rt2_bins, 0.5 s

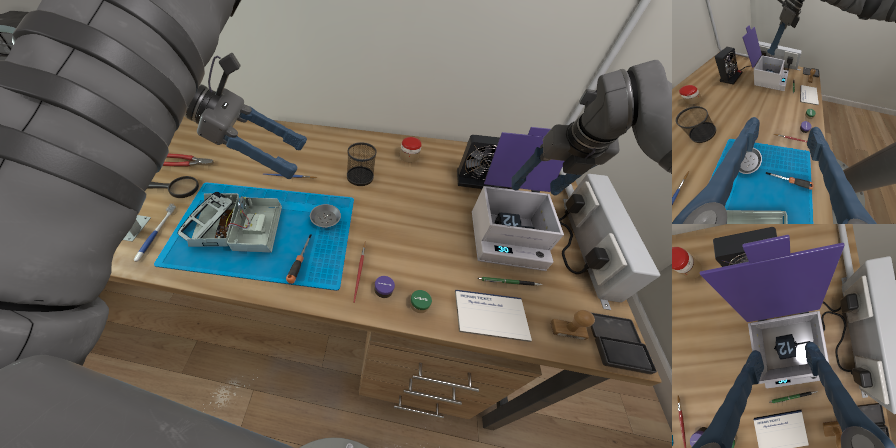R 707 -235 186, 35 3 -94, 10 -99 0, 63. L 545 249 270, 14 -85 -51, -99 -17 0, 72. Camera 94 23 643, 63 19 -76, 29 -96 0

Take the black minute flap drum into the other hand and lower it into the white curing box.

0 127 128 136 128 128 128 126 128 128 128 128 128 128 107
